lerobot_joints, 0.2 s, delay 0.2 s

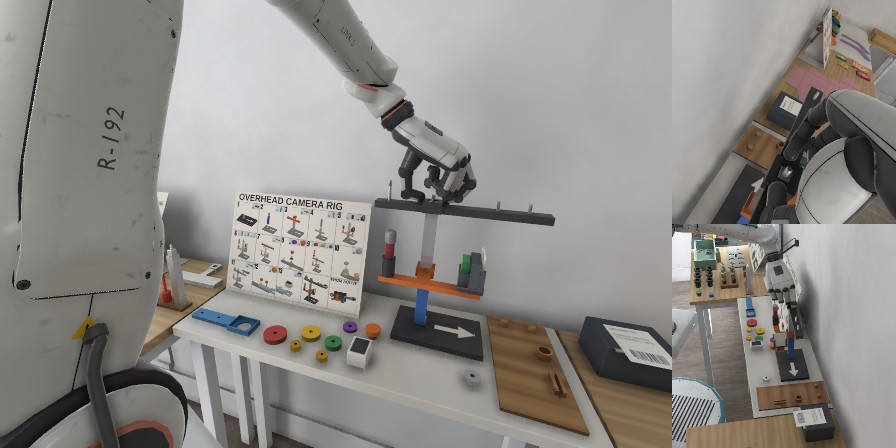R joints -14 13 92 -61 75 80, 689 37 321, 21 9 -97, 38 -93 0, 19, tips 26 39 155, 24 94 157, 9 64 89, -14 61 79, -31 60 72. Torso joints 472. Camera 74 -211 481, 72 62 -31, 65 -76 1
{"j1.pos": -14.4, "j2.pos": 12.7, "j3.pos": 92.2, "j4.pos": -60.6, "j5.pos": 74.7, "j6.pos": 80.4, "grip.pos": 14, "thumb_x.pos": 26.1, "thumb_y.pos": 38.7, "thumb_z.pos": 155.2, "index_x.pos": 24.1, "index_y.pos": 94.0, "index_z.pos": 156.5, "middle_x.pos": 9.2, "middle_y.pos": 64.1, "middle_z.pos": 88.8, "ring_x.pos": -14.3, "ring_y.pos": 60.9, "ring_z.pos": 79.4, "little_x.pos": -31.2, "little_y.pos": 59.6, "little_z.pos": 72.1, "t1.pos": 472.0}

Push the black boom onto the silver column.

{"j1.pos": -14.7, "j2.pos": 10.9, "j3.pos": 92.1, "j4.pos": -60.8, "j5.pos": 76.6, "j6.pos": 78.7, "grip.pos": 20, "thumb_x.pos": 24.4, "thumb_y.pos": 32.7, "thumb_z.pos": 155.1, "index_x.pos": 23.0, "index_y.pos": 100.8, "index_z.pos": 156.6, "middle_x.pos": 9.2, "middle_y.pos": 63.2, "middle_z.pos": 93.8, "ring_x.pos": -14.3, "ring_y.pos": 59.4, "ring_z.pos": 82.9, "little_x.pos": -30.7, "little_y.pos": 58.1, "little_z.pos": 75.1, "t1.pos": 472.0}
